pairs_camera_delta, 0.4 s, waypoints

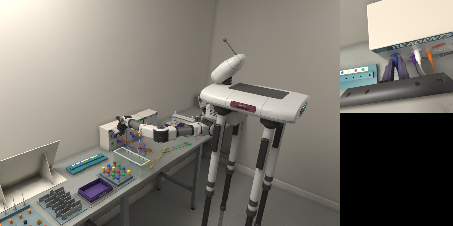R -420 175 1836, -54 56 63, 61 -25 75, 12. Base. Camera 966, 6 -93 -35

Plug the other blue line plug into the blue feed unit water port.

position x=-10 y=-2 z=+7 rotation rx=+0.2 ry=-0.2 rz=+0.3 grip=-11 | base forward=+0 left=+0 turn_left=+0.0
